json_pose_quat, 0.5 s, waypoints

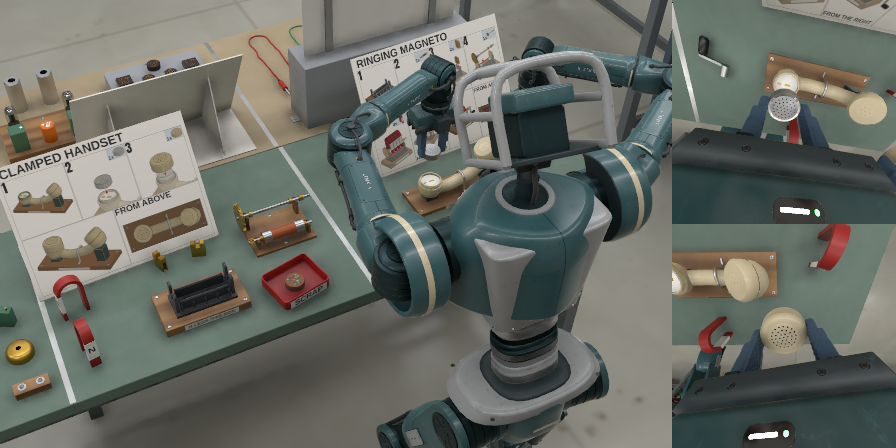R 431 -315 175, -1 0 -100, 23 -97 0, 58. L 483 -96 164, 0 0 -100, -1 -100 0, 42. Base. Camera -847 760 1459, 65 -30 -70, -43 -90 -1
{"right": {"position": [0.431, -0.315, 0.175], "rotation": [0.002, 0.993, 0.114, -0.003], "gripper": 0.058}, "left": {"position": [0.483, -0.096, 0.164], "rotation": [0.001, -1.000, 0.006, 0.001], "gripper": 0.042}, "base": [0.000, 0.000, 0.000]}

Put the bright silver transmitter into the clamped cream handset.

{"right": {"gripper": 0.048}, "left": {"position": [0.482, -0.099, 0.122], "rotation": [0.001, -1.000, 0.004, 0.002], "gripper": 0.032}}
